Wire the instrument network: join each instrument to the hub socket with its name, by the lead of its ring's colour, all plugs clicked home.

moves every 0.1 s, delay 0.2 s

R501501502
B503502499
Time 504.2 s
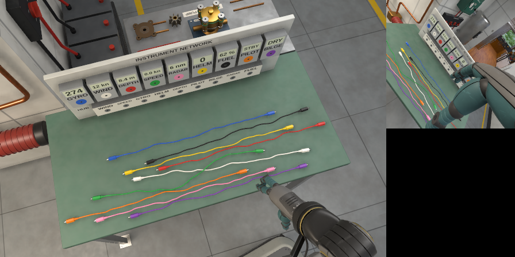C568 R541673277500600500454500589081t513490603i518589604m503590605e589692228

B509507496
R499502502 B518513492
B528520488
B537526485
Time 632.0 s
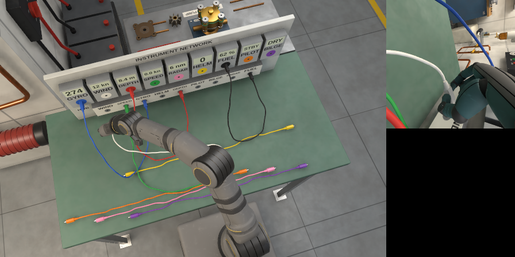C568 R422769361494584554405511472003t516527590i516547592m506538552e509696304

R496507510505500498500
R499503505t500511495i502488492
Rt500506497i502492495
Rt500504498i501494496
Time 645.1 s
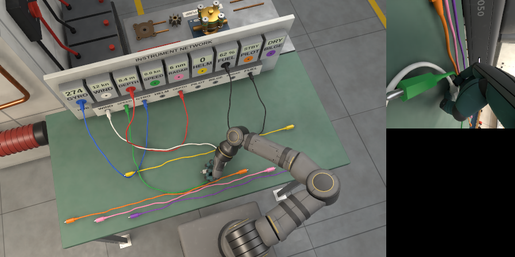C568 R508792324436576509499511401000t516533588i517542588m506538554e590725296

Rt500506497i501495498
Rt499505498i500497499
Rt498498500i499505501m500500502
Rt498489501i498515502m500499505
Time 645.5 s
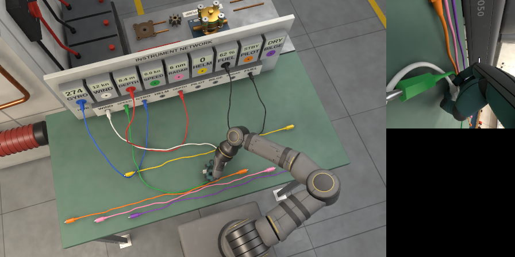C568 R508792324436576509499511401000t516534589i517542590m506538552e590725296

Rt498484501i497520501m500499509
R500501500t498484501i497519501m500499508
R500501500t499489501i498515500m499500506
Rt500496500i499511500
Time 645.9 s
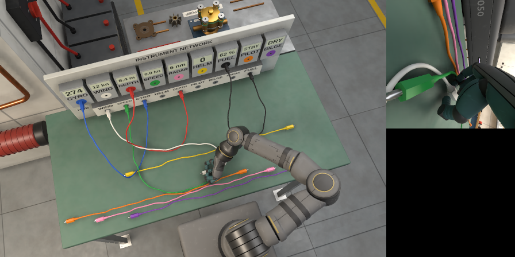C568 R508792324436576509499511401012t514522590i515556591m506537559e590725296

Ri499508501m500500501
hold
Ri500502502
Ri500500502
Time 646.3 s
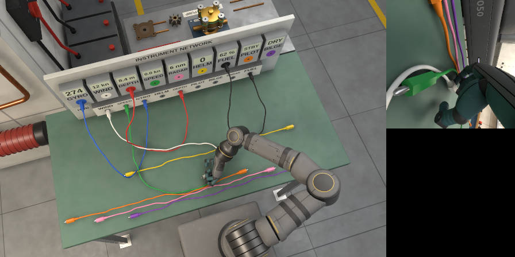C568 R508792324436576509499511401024t514516591i513567590m505537563e590725296

Ri500499501
Ri500499501
Ri500498501
R499500501i500497501
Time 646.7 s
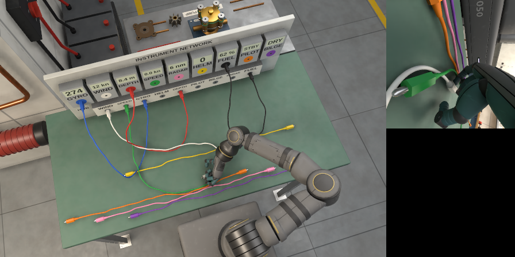C568 R508792324436576509499511401024t514516591i513567591m505537563e590725296

R500496501
R501491501i501497501
R504486501i501498500
R506485501i500499499
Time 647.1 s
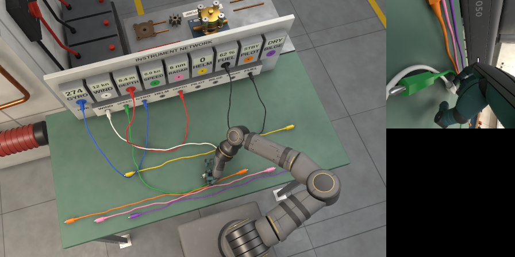C568 R508791324436576509499511401023t514516591i513564592m505537563e590725296

R508488502
R507492502
hold
R502499501
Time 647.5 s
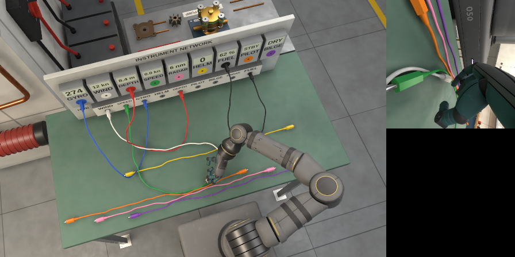C568 R510786324436576509498511401022t514516591i514563591m505537563e591723294

hold
hold
R500502493501495499500t500501500i500498500
R499504486501491497500t500505500i500495500
R499507481502486496500
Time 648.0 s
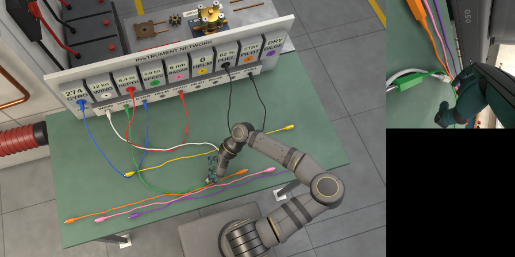C568 R511785324436576509499511401022t514516591i514563591m505537563e591722293

R499510483502485495500i500496500
R499511486501485496500
R499511491501487496500t500502500
R499509495501490497500t500500499i500497499
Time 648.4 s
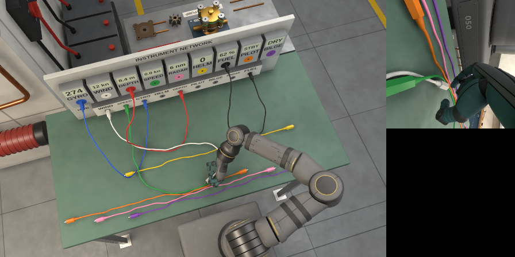C568 R510787319438578503512513402015t514520591i514558591m505537563e590721294

R499507499501493497500t501508497i502489496m500500498
R497505505t501500500i500499500m499500500
R494503512t501507498i501494498m500500499
R493502515t500497501i499506502m500500501
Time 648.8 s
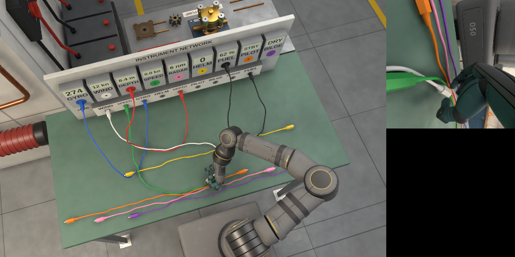C568 R510790316441581496525513404011t514522590i515554590m505537562e587721298

R493502514
R496505509
R498507504t500498501
hold
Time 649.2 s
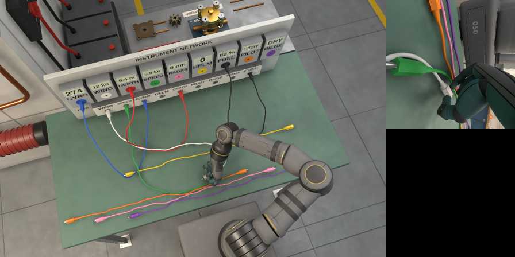C568 R508791321442581495526513404009t515524590i515555591m505537562e584722302

R500504501
hold
hold
R501503500t500503500i500497500
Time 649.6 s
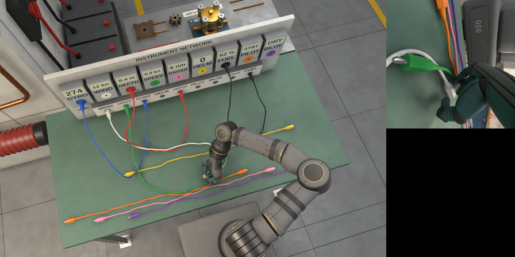C568 R508792322442581495526513404012t514522590i514557591m505537562e584722303

R502502501t500505500i500495500
hold
Ri500495500
Ri501495500
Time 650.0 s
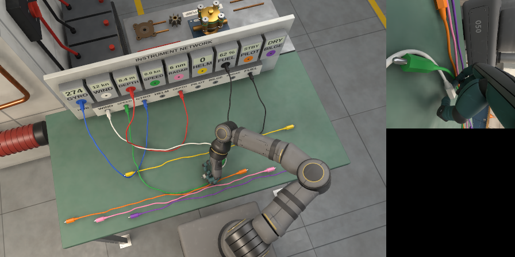C568 R508792321442581495526513404010t515524590i514556591m505537562e584722303

Rt500501500i501495500
Rt500501500i501495500
Rt500502500i500497500
Rt500498499i500498499
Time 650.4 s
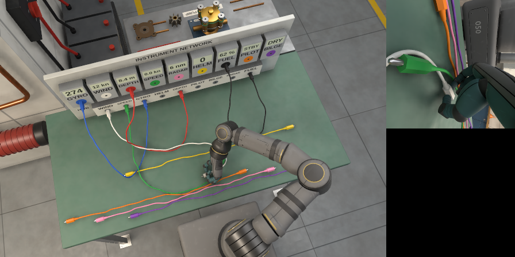C568 R508792322442581495526513404005t515527591i515553592m505537562e584722303

Rt501510494i502488493m500500498
Rt503519488i505480486m500500497
Rt504524484i506477482
Rm500500497
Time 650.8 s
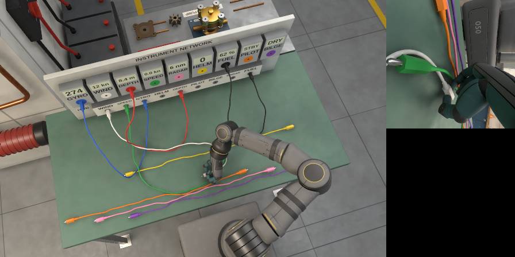C568 R509792322442581495526513404004t515528590i515551591m505537562e584722303

Rm500500497
Rt503524483i505477483
Ri506477483m500500497
hold
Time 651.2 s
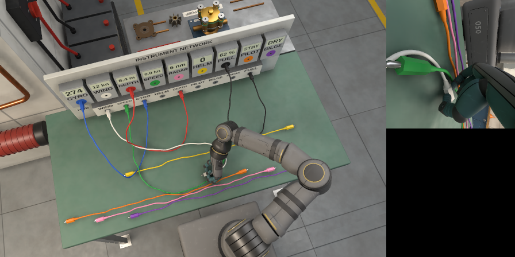C568 R509792322442581495526513404002t516529590i515550591m505537558e584722303

hold
R499500501501502498500t502522485i505478485m500500498
R499497502503505496500t502521486i505479486m500500498
R499491503504510492500t501520487i504480487
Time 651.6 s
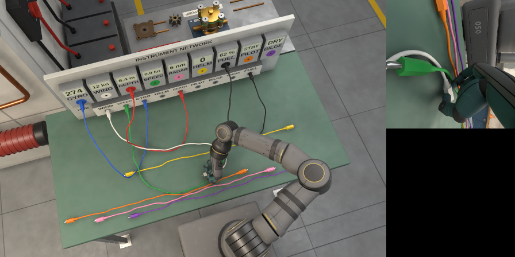C568 R509792322442581495526513404002t516529591i515550591m505537555e584722303

R500484504506514489500t501518489i504482489m500501498
R501478505507517487500t500514492i503486492
R502474507508518487500t500509495i502490495m500500498
R503470509508518488500t500506497i502493497m500501498
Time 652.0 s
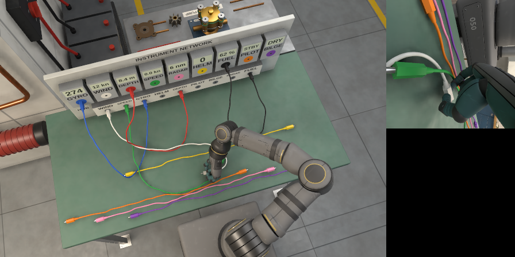C568 R509789323449586503518515403002t516529591i515549592m505537553e583718301

R505464512508518490500i501493497m500501500
R507456518507517496500m500500501e502478476
R506453525506515502500i500493496
R499463535503511508500t501508496i502492495
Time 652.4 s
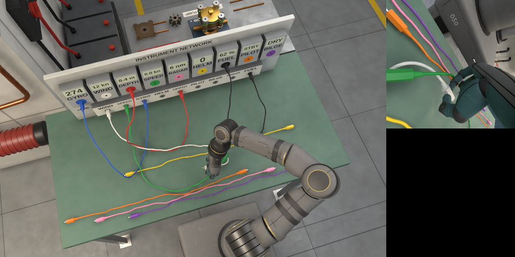C568 R510779326464591521501523403003t515528591i516549593m505538551e582706295

R491479542501506512500t501510496i502491495
R488498541500502510500t501511495i502489494
R489508534500501507500t501513494i502487493
R486504521499503504500t501514493i502486492
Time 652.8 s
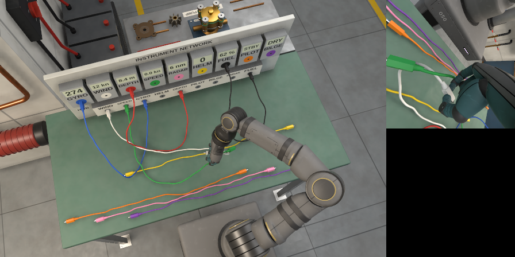C568 R510766337463588530485527405003t515528591i516549593m505538552e583704293

R479494511498507505500t501515492i503486491
R467482505497512507500t501511495i502490494
R455475504496515508500t501507497i501493496
R447473504495517509500t501506497
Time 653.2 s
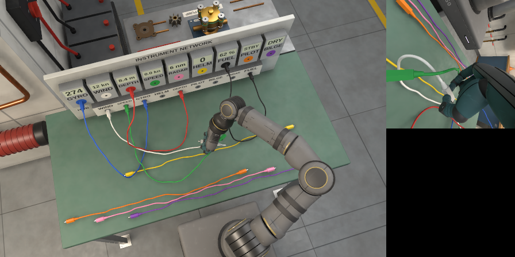C568 R505766346457585530480524405003t515528591i516549593m505538552e580708300

R442473506495518509500
R441475506494519510500t501507496
R440478507494519510500t501509496i501491495
R440480508493519509500t501511495i501490494
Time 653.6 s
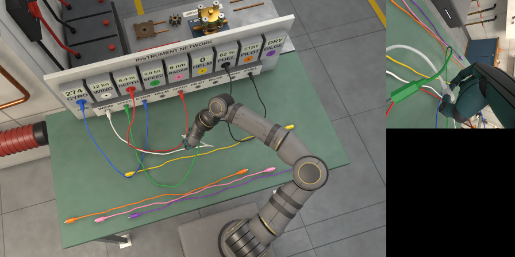C568 R489758347455583534461517409003t515528591i516549593m505538552e575706303

R439482509493519509500t501513494i502488493
R439483510493519508500t501514493i502487492
R439485511493519508500
R439487511492520507500t501513493i503488493
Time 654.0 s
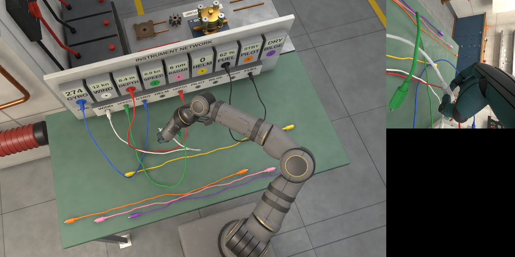C568 R469750350455581538441505419003t515528591i515549593m505538552e566704309

R439488512492520507500
R439489514492520506500
R440491516492520505500t501512494
R442495519492521503500i502489494
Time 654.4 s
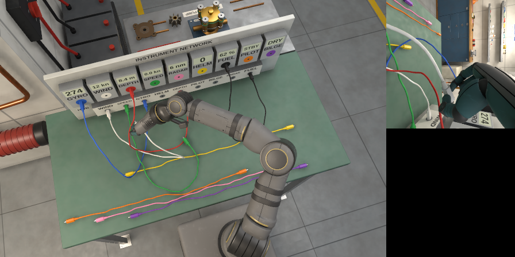C568 R448745354458581540425493435003t515528591i515549593m505538552e553701313

R446499522492521502500
R457505526493520500500
R469510527494518499500
R483512524496513499500t501511494
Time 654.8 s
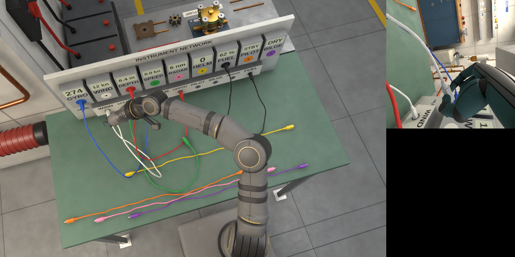C568 R429743360464584541412484455003t515528591i515549593m505538552e535700315

R493512517497509499500
R499508510t501510495i502491495
R501505505t500507497i501493497
Rt500506497i501494497
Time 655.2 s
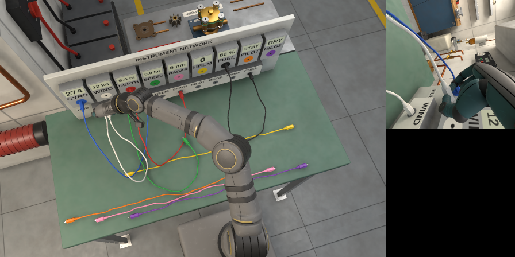C568 R421746367471587541406482471003t515528591i515549593m505538552e523702315

Rm500500501
hold
hold
hold
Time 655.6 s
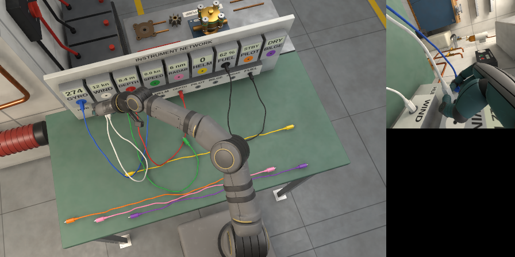C568 R421747369472587541405483473003t515528591i515549593m505538553e523703315

R502501505499498500500
R504501511498496499500
R505502517497495499500
R504502519497494499500
R503502518497495499500
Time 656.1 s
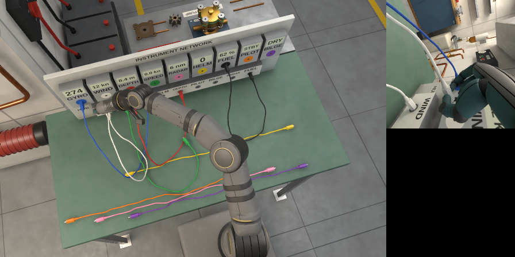C568 R422747371472588539406483471003t515528591i515549593m505538553e522705316

R502502514498496499500
R501501509
hold
R500501502500499500500
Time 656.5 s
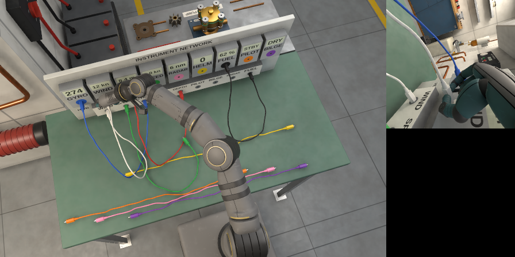C568 R423748376471589535407483466003t515528591i515549593m505538553e518711318

hold
hold
hold
hold
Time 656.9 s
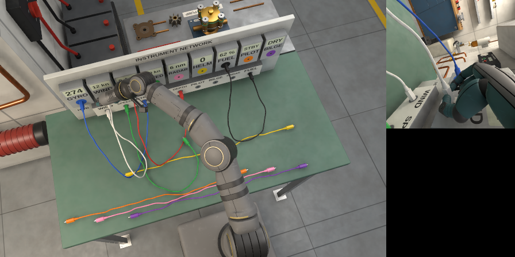C568 R423748377471589534408483465003t515528591i515549593m505538553e516713318

hold
R500501501
R500501502
R499501504
R499501505
R499501505
R500501505
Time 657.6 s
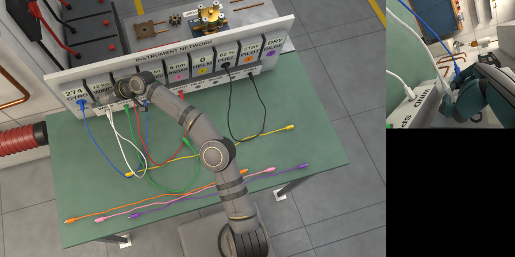C568 R422748378471589534408483465003t515528591i515549593m505538553e515714318

Rt500509496i501492495
Rt500511495i502490494
Rt500512494i502489493
Rt501515493i503487492m500500499
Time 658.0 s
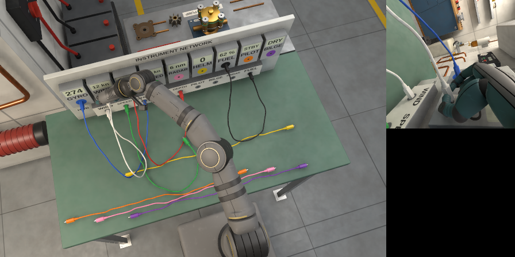C568 R422747379470589534408483465003t516528591i515549592m505538553e513715318

Rt501516492i503485491
Rt501517491i503484490
hold
Rt501516491i503485491
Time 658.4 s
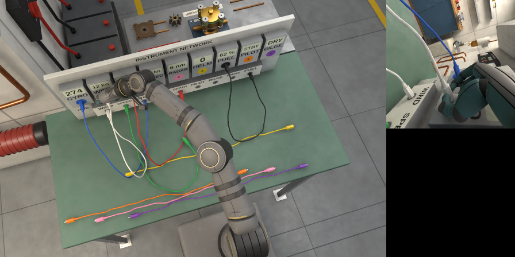C568 R422747379471589534408483465003t516528591i515549592m505538553e513715318

Rt500515492i502486491
Ri502486492
R499502503t500514492
R499501504i502487492
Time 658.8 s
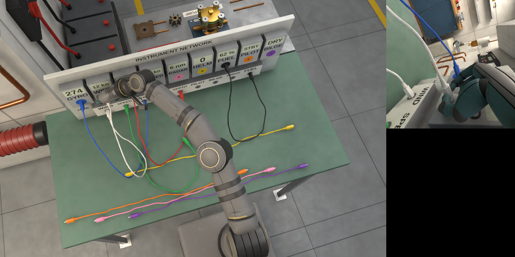C568 R422747379471589534408483465003t516528591i515549592m505538552e513715318

Rt500514493
hold
R499502503i501488493
hold
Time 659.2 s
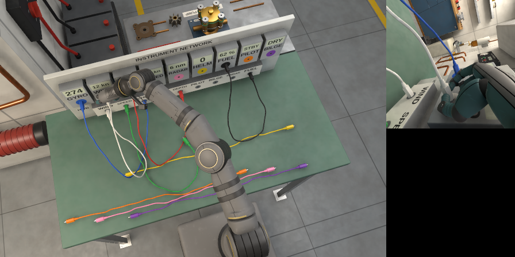C568 R422747379471589534408483465003t517528591i517548592m505538552e512716318

hold
hold
R503502505
R504502506501501500500t500520488i504482488m500500501
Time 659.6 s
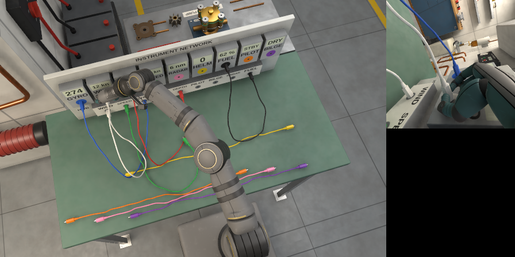C568 R422747379471589534408483465003t517528591i515548592m505538552e511717318

R503501508502501501500t502527480i506476480
R503501509503501501500
R503501510
R504502510502501501500i506475479
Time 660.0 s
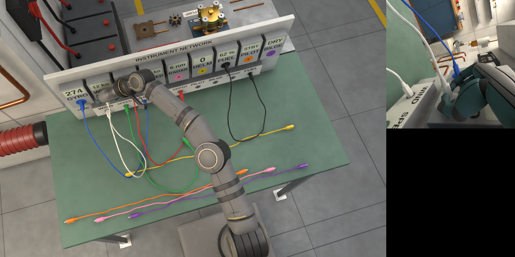C568 R422747380470589535408483465003t517528591i515549592m505538553e512716318

R504502510502501500500t500526480m500500499
R504502509502501500500
hold
hold
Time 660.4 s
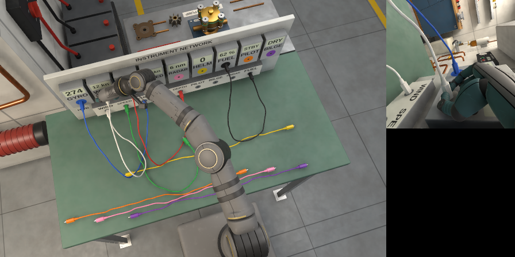C568 R422747381470588537408483464002t519529591i515550593m505538553e512717318

R505502507
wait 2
R505502509
R506502510t499525481i506474477
R506502511
R506502511t500525480
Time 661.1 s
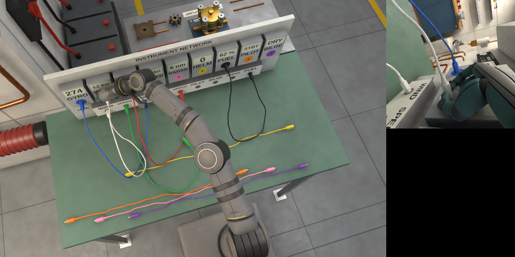C568 R422747381470588538408483464001t519530591i515550593m505538552e512717318

hold
hold
hold
R506502508t499514492i502484491
R507502506t500499500i500499500
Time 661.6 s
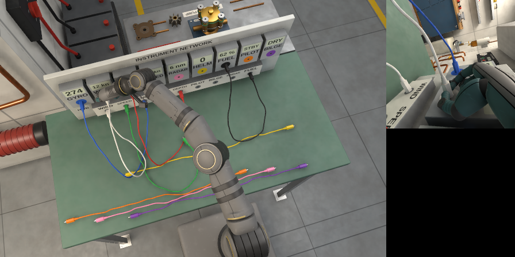C568 R422747381470588538408484464001t519531591i515551593m505538552e511718318

R507502504i499500500
R507502502t499497500i499500499
Rt500496501i500499499
R504500501t500496500i500499498
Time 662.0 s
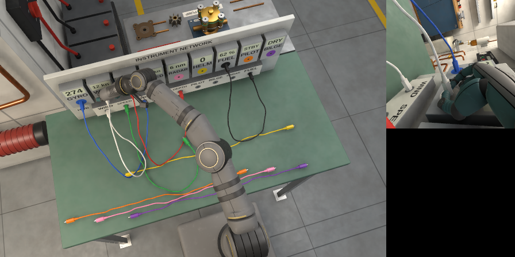C568 R423747382470587538408484465003t519531591i515555595m505538552e513716318

R504497501t498491500i499503497m500499504
R504493500t497492500m500499505
R505487499t496494500i499501497m500499508
R505482497t497498500i500499498m500500506
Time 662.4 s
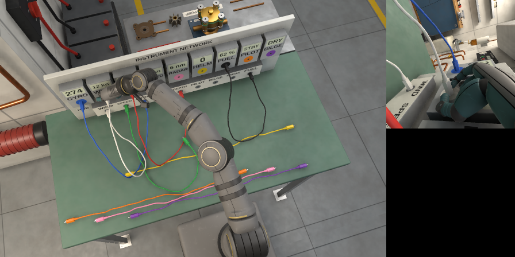C568 R424747382470587538408484465011t518525591i514559593m505537554e514715319

R505481497i500498500m500500505
R505483498
R503489498
R502495499
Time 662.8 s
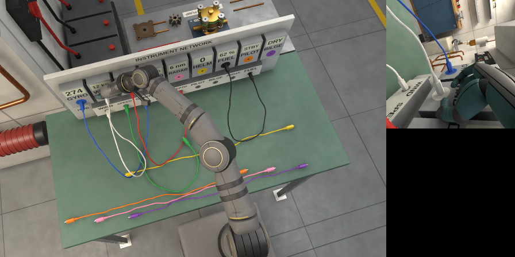C568 R425741381470587538408484465014t515521591i514559591m505536562e515713318

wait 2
Rt499500500
hold
R502499499501498500500t499495500i499505500
R504497496502495499500
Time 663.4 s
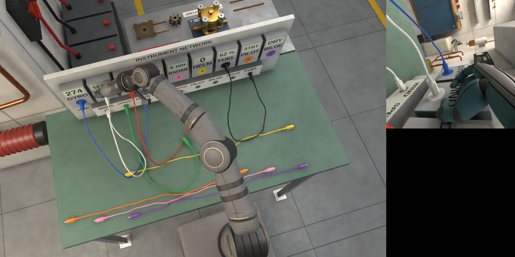C568 R426739381470587538408484465014t514521591i514558592m505536562e516711317

R513495492503490498500
R525493488505485497500
R540495484506482497500
R554497481507481497500
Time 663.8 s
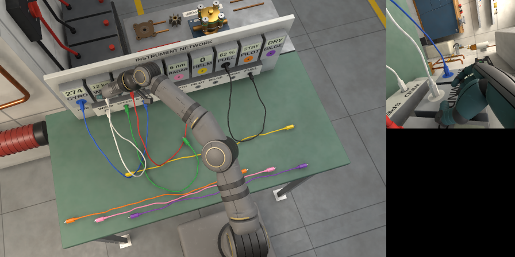C568 R428737379469587538410486459021t514516591i514563592m505536562e517711318

R563502478508482497500
R567506477508483498500e569484491
R568511476508485498500
R568515475508488499500
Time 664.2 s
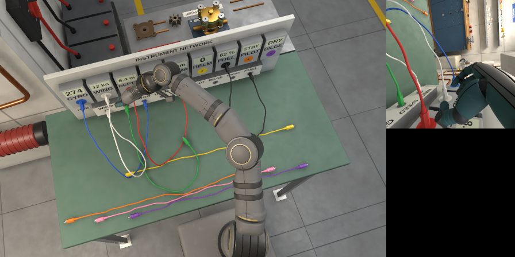C568 R445736373463584539420493440021t514516591i513563592m505536562e533704317

R567520474508491499500
R565526474508494500500
R561532474508497500500
R557540474508500501500
